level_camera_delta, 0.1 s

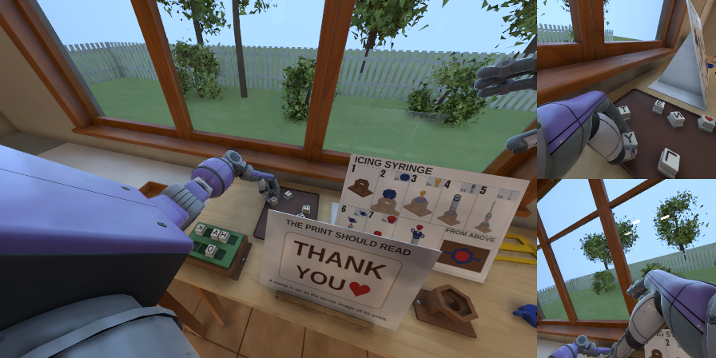R 268 67 209, -74 52 43, 29 -33 90, 96, tips 15 -12 123, 21 106 124, 4 106 125, -13 107 122. L 20 531 498, 36 79 -50, -81 0 -59, 9, tips 15 -29 124, 16 -63 125, 7 -44 72, -10 -40 64. Base. Camera 559, 0 65 76, 100 0 0

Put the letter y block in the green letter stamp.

R500500500 L500497500500500500491t503471488i504528488m500500497r500500497 B500500500
